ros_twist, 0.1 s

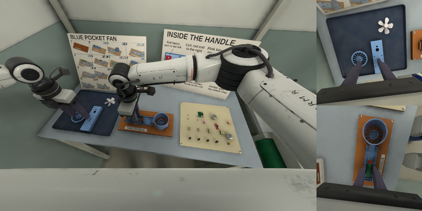R 392 107 30, 0 -1 -100, -99 14 0, 25. L 400 383 45, 0 0 -100, -15 -99 0, 62. Base. Head 0 55. Camera 142 0 495, 57 0 -82, 0 -100 0

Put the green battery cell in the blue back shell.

right_twist: {linear: {x: 0.000, y: 0.000, z: 0.000}, angular: {x: 0.00, y: 0.00, z: 0.00}}
right_gripper: {position: 0.032}
left_twist: {linear: {x: 0.000, y: 0.000, z: 0.000}, angular: {x: 0.00, y: 0.00, z: 0.00}}
left_gripper: {position: 0.062}
cmd_vel: {linear: {x: 0.000, y: 0.000}, angular: {z: 0.00}}
head: {pan: 0.00, tilt: 0.00}
